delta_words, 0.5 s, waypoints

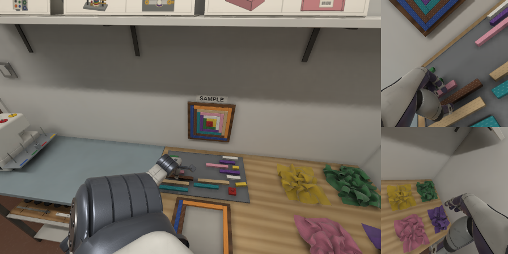R 448 217 224, 0 100 0, 86 0 52, 96, tips 15 -12 123, 21 106 124, 4 106 125, -13 107 122, -28 104 102. L -66 698 554, 0 100 4, -13 4 -99, 13, tips 15 -27 125, 15 -66 125, 7 -43 74, -10 -40 66, -21 -39 60. Base. Camera 739, 0 58 81, 100 0 0

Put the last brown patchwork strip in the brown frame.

R right 0 L right 2 down 8 tipaway 0 close 3t500499499i500502499m500500500r500500501l500499500 B500500500
